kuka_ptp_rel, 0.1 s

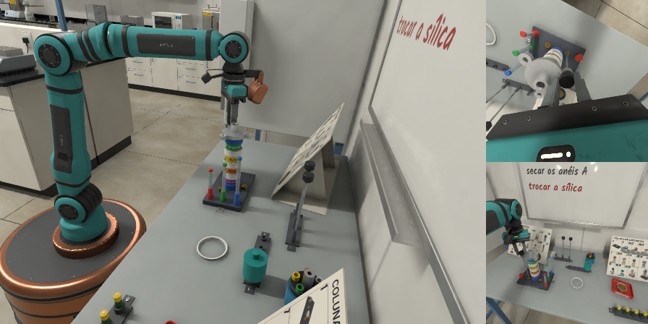R joints -4 2 86 0 92 -27, 680 43 250, 0 0 -100, -51 86 0, 26. Camera 855 -831 588, -12 87 -49, 98 18 7

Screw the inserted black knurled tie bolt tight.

PTP_REL {A1 -0.01, A2 -0.02, A3 0.03, A4 -0.02, A5 0.03, A6 11.66}
GRIP(17.9)
